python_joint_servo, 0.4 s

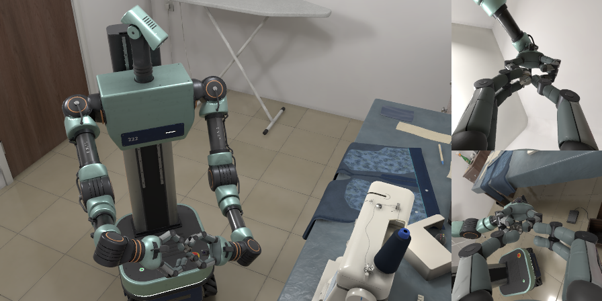R joints 62 -2 46 59 -106 51, 648 -24 97, -13 83 -54, 81 -22 -54, 20, tips 0 -19 130, 12 17 131, -12 17 131. L joints 35 -5 49 120 -81 -152, 631 0 93, 18 -83 53, 80 -19 -57, 12, tips 0 15 146, 12 -14 146, -12 -14 146. Torso joints 483. Camera 1556 -199 1131, -77 26 -59, 32 95 0
right.servo_j([1.079, -0.034, 0.804, 1.035, -1.846, 0.889])
right.gripper.move(0.020)
right.move_thumb(0.000, -0.019, 0.130)
right.move_index(0.012, 0.017, 0.131)
right.move_middle(-0.012, 0.017, 0.131)
left.servo_j([0.607, -0.080, 0.847, 2.100, -1.411, -2.647])
left.gripper.move(0.012)
left.move_thumb(0.000, 0.015, 0.146)
left.move_index(0.012, -0.014, 0.146)
left.move_middle(-0.012, -0.014, 0.146)
torso.move(0.483)

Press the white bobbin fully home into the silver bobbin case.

right.servo_j([1.020, -0.034, 0.999, 0.988, -1.880, 0.996])
right.gripper.move(0.040)
right.move_thumb(0.000, -0.029, 0.131)
right.move_index(0.012, 0.027, 0.131)
right.move_middle(-0.012, 0.028, 0.131)
left.servo_j([0.515, 0.004, 0.996, 2.117, -1.353, -2.580])
left.gripper.move(0.000)
left.move_thumb(0.000, -0.002, 0.138)
left.move_index(0.012, 0.001, 0.139)
left.move_middle(-0.012, 0.001, 0.140)
